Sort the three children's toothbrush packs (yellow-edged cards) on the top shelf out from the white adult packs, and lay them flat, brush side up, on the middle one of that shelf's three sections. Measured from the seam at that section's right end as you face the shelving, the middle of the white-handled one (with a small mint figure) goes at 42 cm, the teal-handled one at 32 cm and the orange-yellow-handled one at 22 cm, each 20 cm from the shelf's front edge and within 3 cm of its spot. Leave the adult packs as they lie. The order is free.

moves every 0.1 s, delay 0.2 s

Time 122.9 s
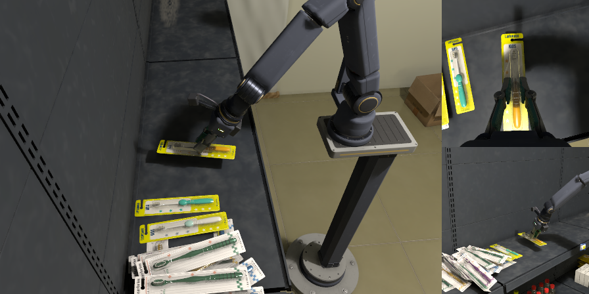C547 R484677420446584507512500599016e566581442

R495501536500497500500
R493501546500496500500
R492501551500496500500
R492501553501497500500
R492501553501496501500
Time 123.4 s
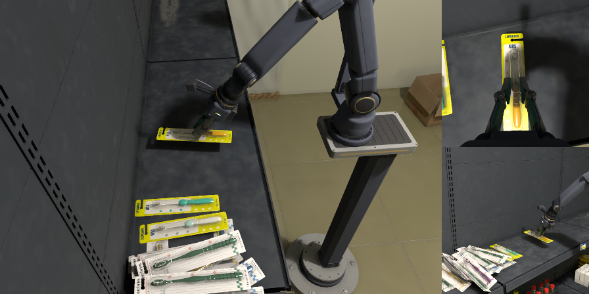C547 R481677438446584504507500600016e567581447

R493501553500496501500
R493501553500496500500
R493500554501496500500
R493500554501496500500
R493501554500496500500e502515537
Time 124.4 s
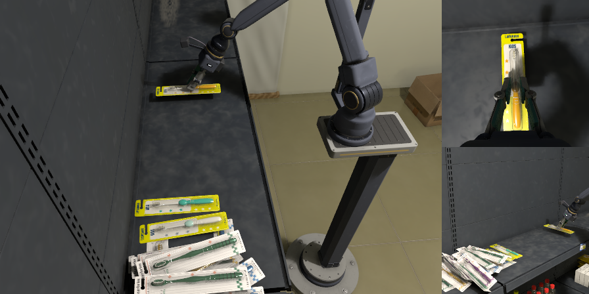C547 R473681494446584496493500600016e566591485

R500515500
R501508500500500499522
hold
R500501500
hold
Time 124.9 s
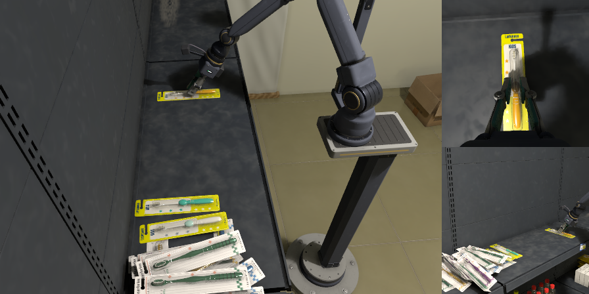C547 R473689496445584495492500600016e562595488

hold
hold
hold
hold
hold
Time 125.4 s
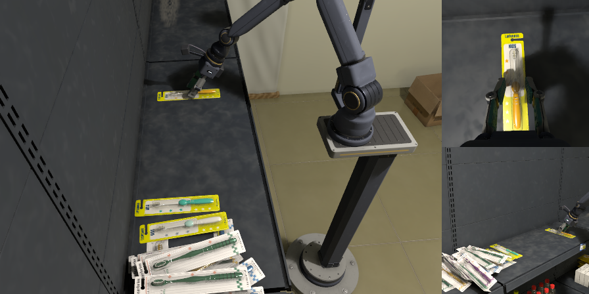C547 R473689496446584495492500600038e561595488

hold
R504486500e507491491
R509472497e513482481
R510470483e514478471
R508475467e512479467
R506486455e507483467
R505496449
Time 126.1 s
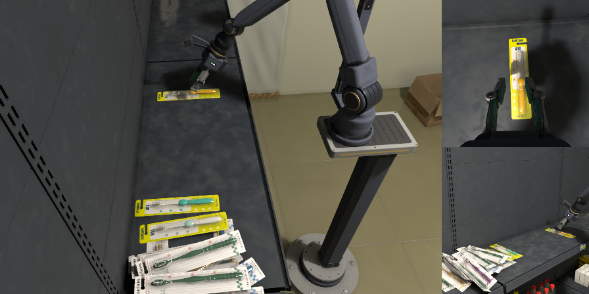C547 R476678491446584495492500600038e566589480

R503500447
R503500447
R504500446500499500500
R504500446
R503500447
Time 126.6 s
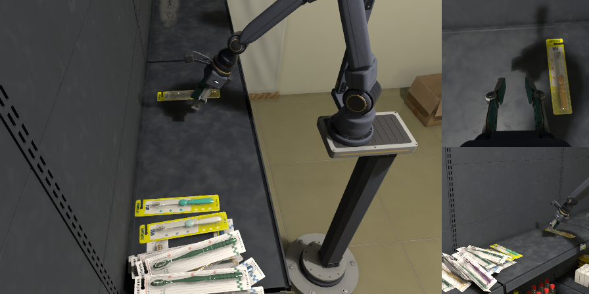C547 R479676462446584496492500600038e568582463

R503500446
R503500445500500501500
R503499445
R504499445
R504500445
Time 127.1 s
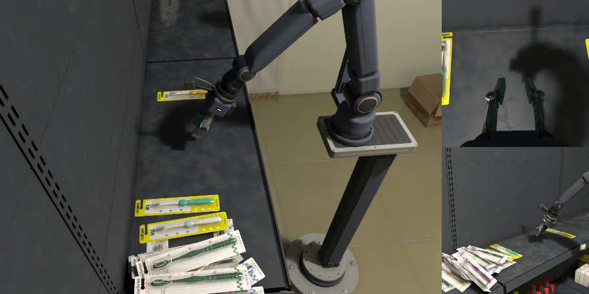C547 R481676433445583496492499600038e568580445

R504501445
R504500445
R504500445500499500500
R504500447
R503500454
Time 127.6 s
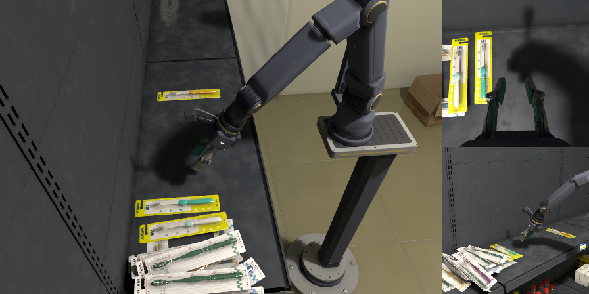C547 R483676400445583496491499600038e570583424

R502500464
R502500480
R501500494
hold
hold
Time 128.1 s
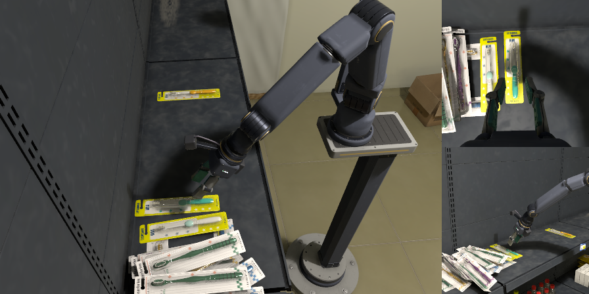C547 R484676384445583496491499600038e570586416

R492508500
R484515499
R481518499499500501500
R481518499
R486516499
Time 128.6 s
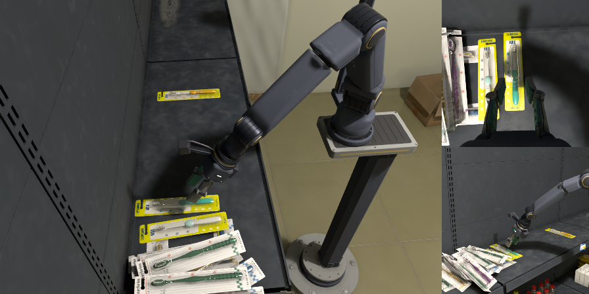C547 R479680384445583496491499600038e566589414

R491512499
R494509499
R495509500500499500500
hold
hold
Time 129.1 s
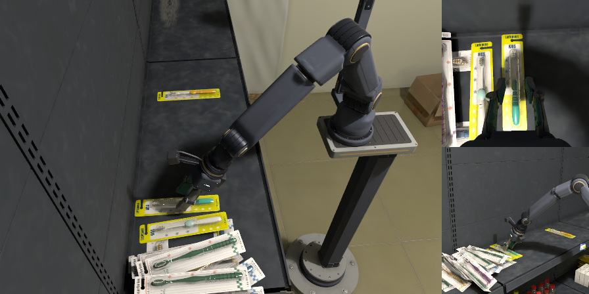C547 R473688383444583495491500600038e559594410

hold
R500501500500500500469
hold
R500500500
hold
hold
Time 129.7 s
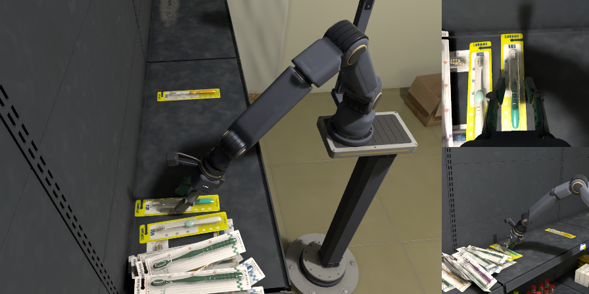C547 R473689383444583495490500600038e558595410

hold
hold
hold
hold
hold
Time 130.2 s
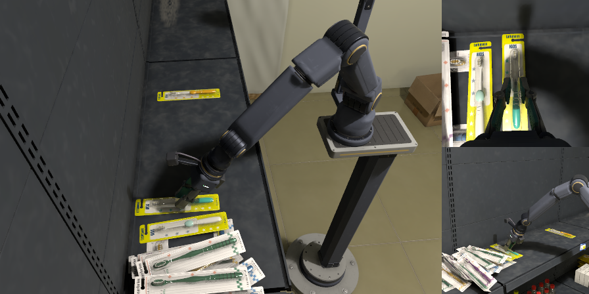C547 R473688383444583495490500600017e558595410

R500499500
R501494500
R503487500
R504480500
R504477500
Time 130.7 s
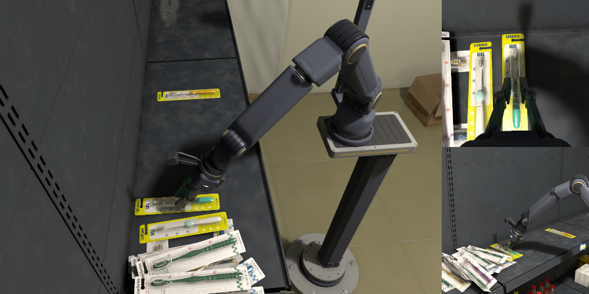C547 R473687384444583495490500600016e559594410

R503480500
R502486500
R501492500
hold
hold
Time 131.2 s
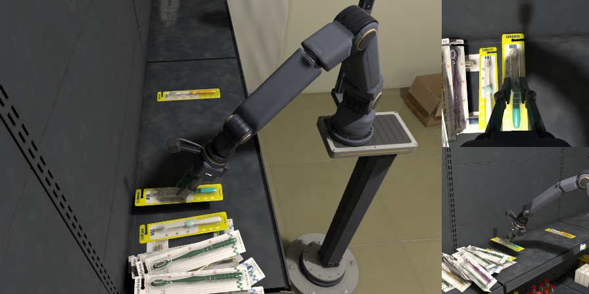C547 R475677384444583495490500600016e563590415

hold
R500500515
R500501532
R500501543
R500501549
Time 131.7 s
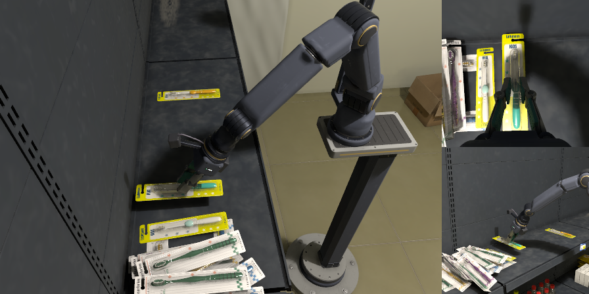C547 R475677390444583495490500599016e563588419

R500501552
R500501553501501499500
R500501552
R500501552
R500501553
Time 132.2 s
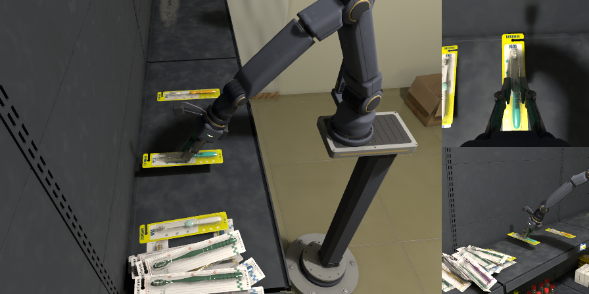C547 R475677416444583495490499600016e563584431

R500502553
R499501553501500500500
R500501554
R500501554
R500502553
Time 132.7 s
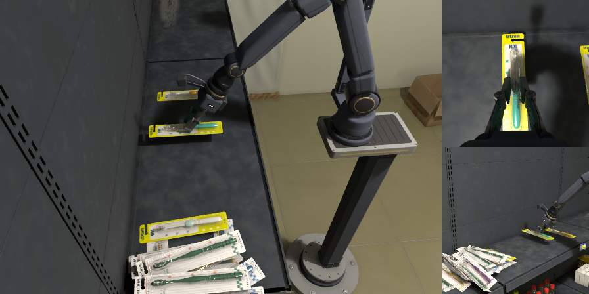C547 R475678445445583496490499599016e563582449

R500507549
R500513541
R501519524
R501522509
R501518501
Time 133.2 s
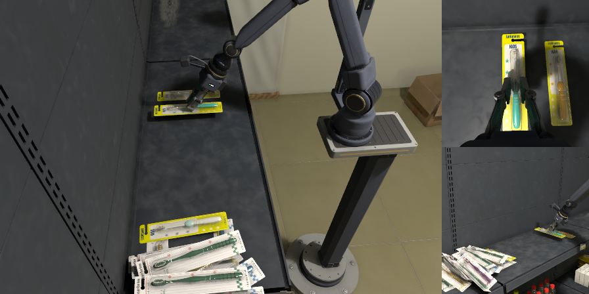C547 R475682470445583495490499600016e563585468

R500511500501500499521
R500505500
R500501500500500500500
hold
hold
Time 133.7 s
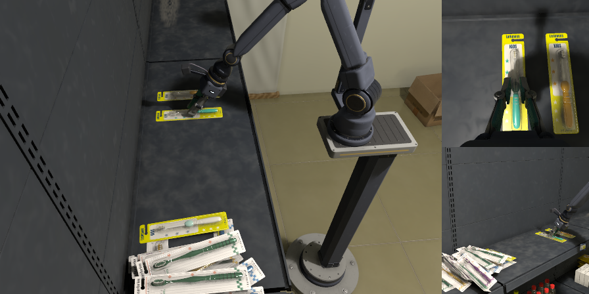C547 R475689471445583496490498599016e559588471

hold
hold
hold
hold
hold
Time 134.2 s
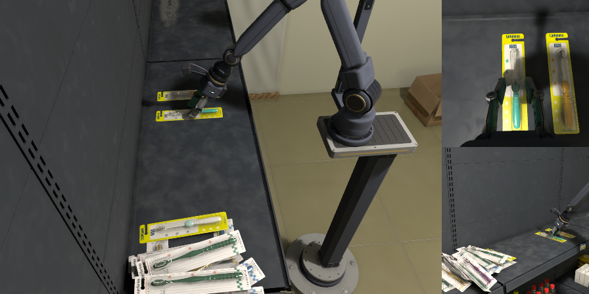C547 R475689471445583496490498599037e559588471

R504485500
R509471497
R511469482
R510476465
R507486454500499499500
R505495448
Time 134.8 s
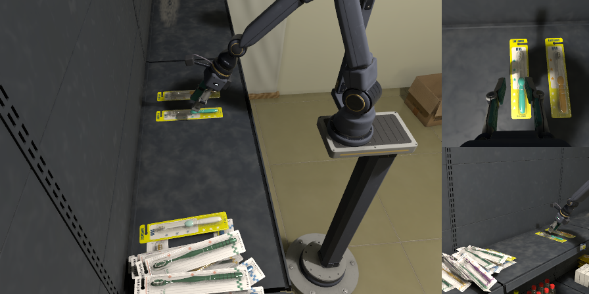C547 R478678465445583496490498600037e566583466

R505498445499499499500
R505499445
R504499445500499499500
R505499444
R505499444499499499500
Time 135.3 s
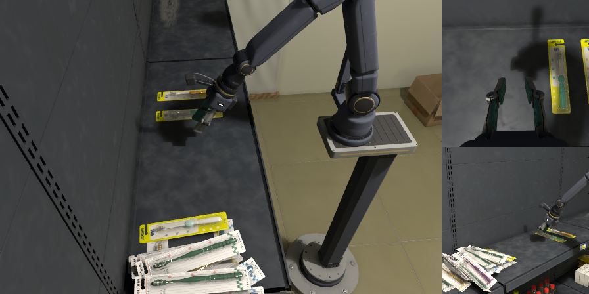C547 R482675437446584495489499599037e569580449

R505499444
R505499444500499500500e496504480
R505499444500499500500e495505480
R505499445499499499500e494506478
R505498445
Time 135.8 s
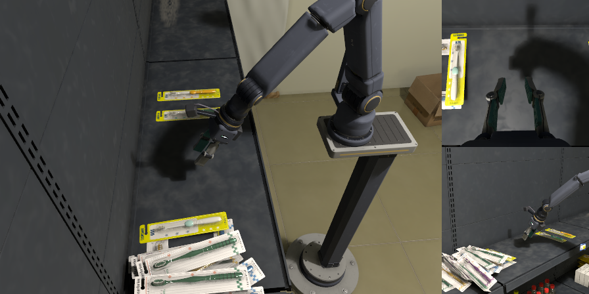C547 R484674406447585495487498599037e569581435

R505499446499499499500
R505499447
R504499453500499500500
R503499463500498500500
R502500479
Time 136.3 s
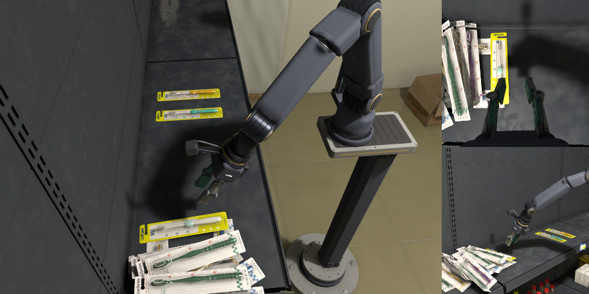C547 R487673376449586494486499599037e565586422

hold
hold
hold
hold
R492507499
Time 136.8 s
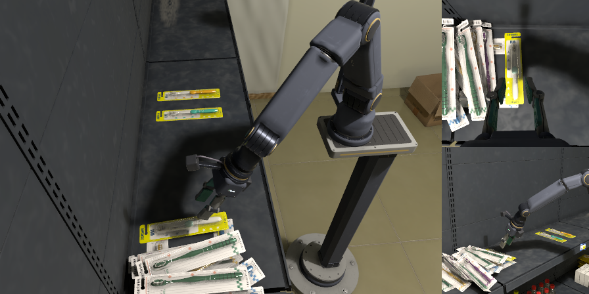C547 R488673368449586493485499599037e564588417

R485516498
R483520498
R483520498499500500500
R487517498
R492513499
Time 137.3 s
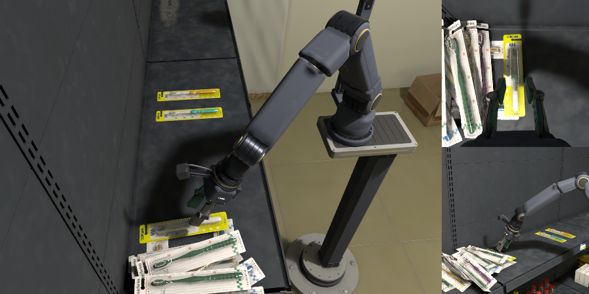C547 R482680368449586493485499599037e559592414

R495510499
R496509500
R498505500
hold
hold
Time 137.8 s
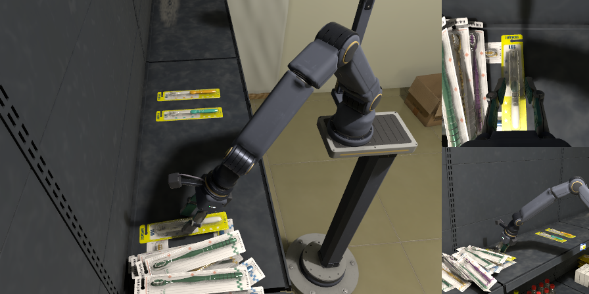C547 R478687367449586492485500599037e555596411

R500500500500500500470
hold
hold
hold
hold
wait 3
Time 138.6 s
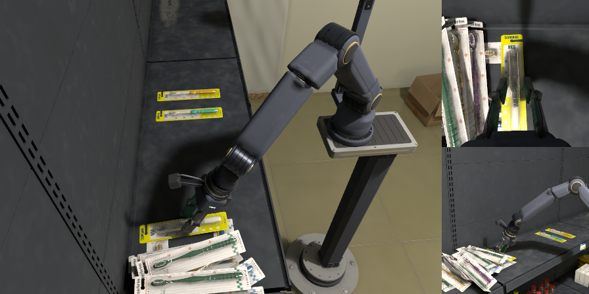C547 R478687367449586492485500599024e555596411

hold
hold
hold
hold
R500499500
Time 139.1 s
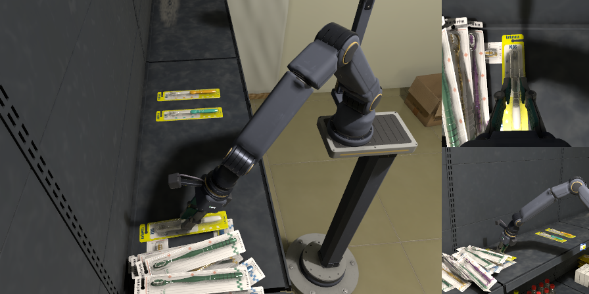C547 R478687367449586492485500599016e555596411

R501493500
R502487500
R502480500
R503476501
R503480501
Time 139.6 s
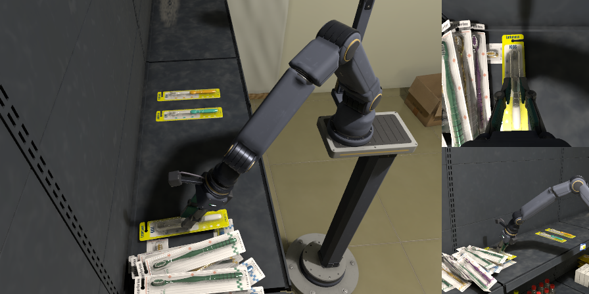C547 R478683367449586492485500599016e556594413

R502486500
R501492500
hold
hold
hold
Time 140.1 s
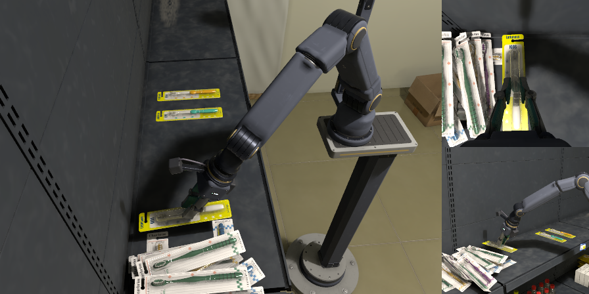C547 R479675367449586492485500599016e558592416

R499501515500500501500
R499502532
R499502544500501501500
R499502551
R499502554500501501500
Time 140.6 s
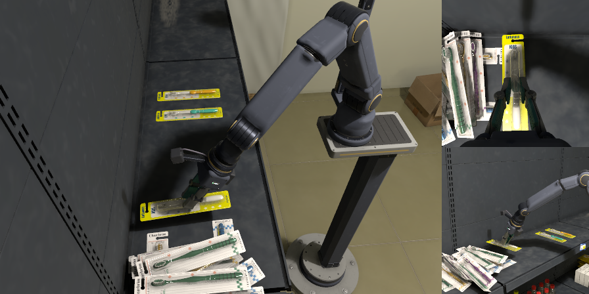C547 R479675377448585492485500599016e559589419

R498503554500502501500
R498503554
R499502554501501501500
R499502553501501501500
R499502553500502501500
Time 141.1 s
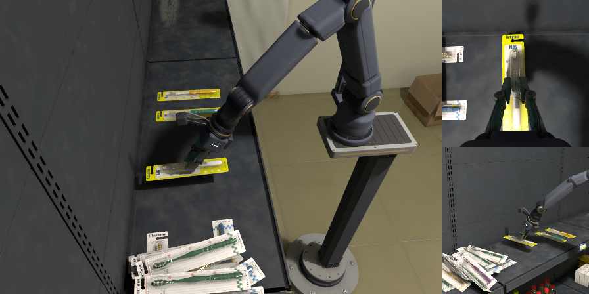C547 R478677410446584493487500599016e564583435

R499502554
R499503553501501501500
R498507550501501501500
R498512544500502501500
R500519528
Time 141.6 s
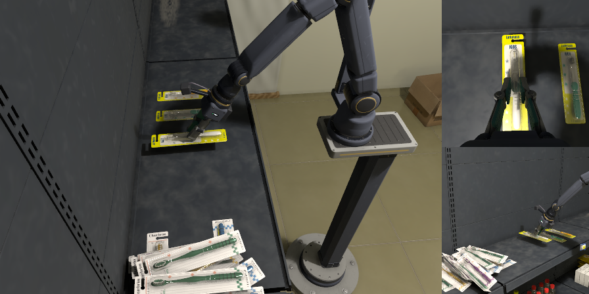C547 R478678436444583495489499599016e565582447

R500523512
R500519503501500500500
R500512500501500500521
R500505500500500500500
hold
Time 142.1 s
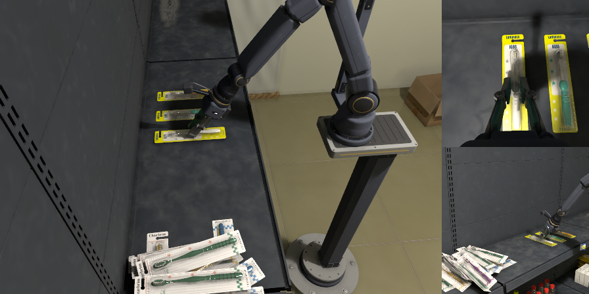C547 R477688446443582495490499600016e558584452

hold
hold
hold
hold
hold
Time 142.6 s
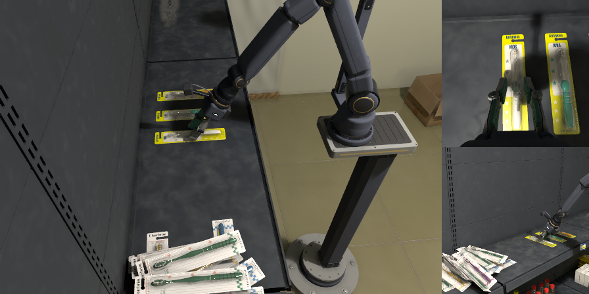C547 R477689446444582495490499600037e558585452

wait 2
R506488500
R513475501500500500540
R518466502500500500540
R522460502500500500540
R523458503500500500540
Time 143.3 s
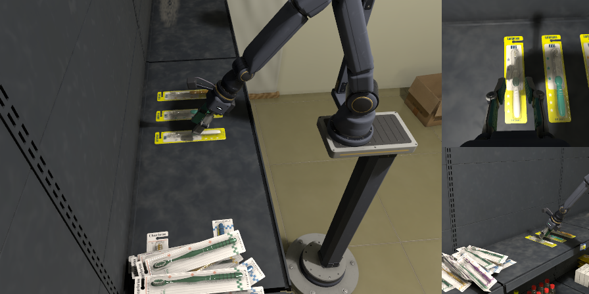C547 R481681446443582495490499600037e563582453

R524461503500500499540
R521466502
R516472500
R509483499
hold
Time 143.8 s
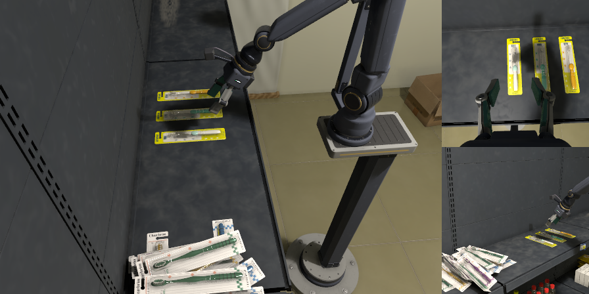C547 R493661448444583496491499600066e588576447

R500499500
hold
hold
hold
hold
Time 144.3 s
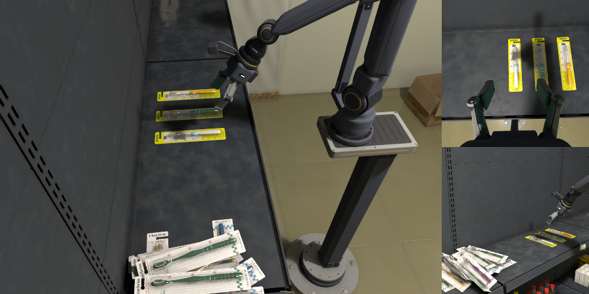C547 R495658447444583495490499600079e592576442

hold
hold
hold
hold
hold
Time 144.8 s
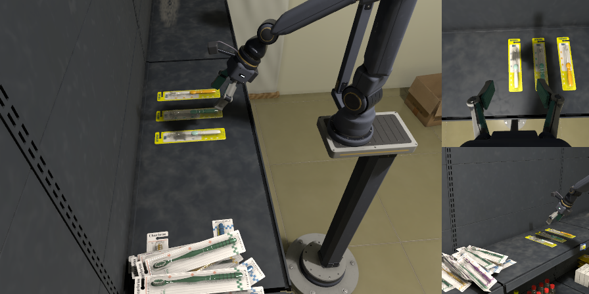C547 R495658447444583495490499600079e592576442

done
